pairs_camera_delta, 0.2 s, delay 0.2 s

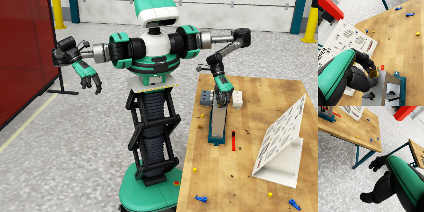R -310 -78 1502, -2 87 50, 84 28 -46, 68, tips 15 5 124, 24 88 125, 6 88 125, -9 40 66, -21 39 59. L 308 -13 1648, 0 87 49, -45 -44 78, 17, tips 15 -30 124, 24 -63 126, 6 -61 124, -10 -40 59, -21 -40 54. Base. Camera 1012, 0 -87 -49

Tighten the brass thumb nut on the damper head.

R: position x=-1 y=+1 z=+0 grip=-1 thumb thumb_x=+0 thumb_y=+0 thumb_z=+0 middle middle_x=+0 middle_y=+0 middle_z=+0 ring ring_x=+0 ring_y=+0 ring_z=+0 little little_x=+1 little_y=+0 little_z=+0 | L: position x=-1 y=+0 z=+1 rotation rx=-0.9 ry=+38.3 rz=+22.1 grip=-15 thumb thumb_x=+2 thumb_y=-13 thumb_z=-4 index index_x=-2 index_y=+10 index_z=-3 middle middle_x=+0 middle_y=+4 middle_z=-1 ring ring_x=-1 ring_y=-2 ring_z=-4 little little_x=+0 little_y=-2 little_z=-2 | base forward=+0 left=+0 turn_left=+0.0
